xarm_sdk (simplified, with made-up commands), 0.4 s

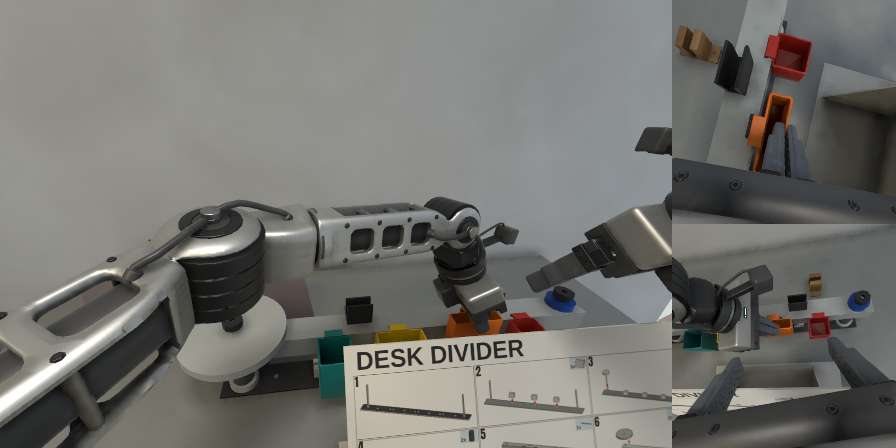R 440 -246 1065, 53 20 -82, 35 -94 0, 99. L 510 -190 913, 10 -41 -91, -97 -23 0, 2. Base. Head 6 26. Camera 131 9 1268, 89 9 -44, 10 -99 0
right.set_servo_cartesian([440.0, -246.3, 1065.1, 179.9, -34.7, 20.3])
right.set_gripper_position(762)
left.set_servo_cartesian([509.9, -190.0, 913.0, 179.9, -25.1, -76.9])
left.set_gripper_position(17)
base.move(0.0, 0.0, 0.0)
head.move(5.9, 26.0)

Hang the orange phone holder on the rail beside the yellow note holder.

right.set_servo_cartesian([439.9, -246.2, 1065.2, 179.9, -34.7, 20.3])
left.set_servo_cartesian([513.0, -189.6, 910.1, 179.9, -25.1, -76.9])
left.set_gripper_position(27)
base.move(-0.2, 0.0, 0.0)
head.move(5.8, 26.0)
